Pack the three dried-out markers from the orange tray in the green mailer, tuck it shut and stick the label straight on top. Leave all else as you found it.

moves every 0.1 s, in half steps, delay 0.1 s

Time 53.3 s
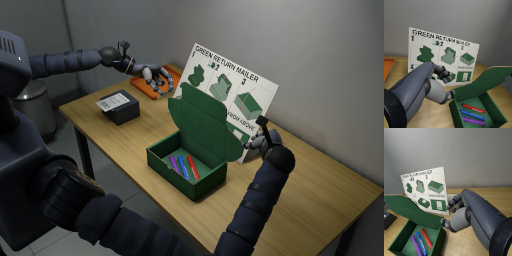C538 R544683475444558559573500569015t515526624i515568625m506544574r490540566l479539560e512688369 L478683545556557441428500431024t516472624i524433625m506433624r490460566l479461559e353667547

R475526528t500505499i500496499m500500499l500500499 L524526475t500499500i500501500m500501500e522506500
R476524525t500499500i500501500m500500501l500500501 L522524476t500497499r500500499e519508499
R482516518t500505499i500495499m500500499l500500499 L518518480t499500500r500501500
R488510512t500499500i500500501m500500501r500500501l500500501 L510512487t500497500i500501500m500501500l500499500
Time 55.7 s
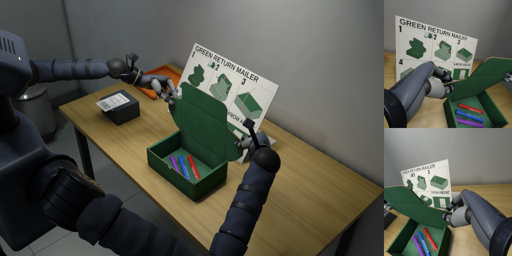C538 R538690482444558559573500569000t515540624i517553625m506543570r490540562l479539556e510692371 L485690538556557441428500431000t515460624i524447626m507446624r490460562l479460555e359668547

Rm500500497r500500497l500500498
Lr500499497l500499498
Rm500500497r500501498l500501498
R501498497
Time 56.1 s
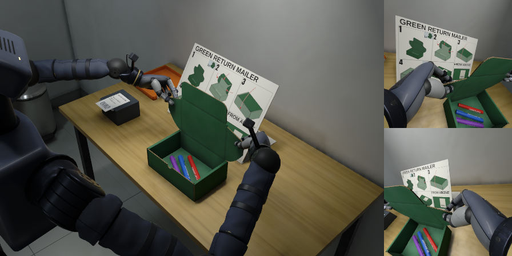C538 R538690482444558559573500569000t515540624i517553625m506544566r491540559l479539553e510692371 L485690538556557441428500431000t515460624i524448626m506447625r491459558l479460553e359668547

Lr499499499l500499499
Rm500501498r499501499l500501499
hold
L498500501500498500500r500499499l500499499
R496498495500512500500i501489496r500501499l500501499 L494502496500488500500
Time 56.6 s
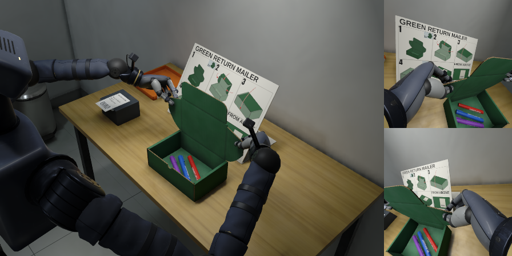C538 R538690481444558559573500569000t515540624i517553625m506545563r490541557l478541552e510692371 L485690538557557441428500431000t515460624i524448626m506447625r490458557l478458552e359668547

R489498489500526500500 L489502489501476502500
R483500485500538500500 L483502481501464502500
R479500485500544500500 L484502476500456500500
R473500487500546500500e480514472 L486502476500452500500
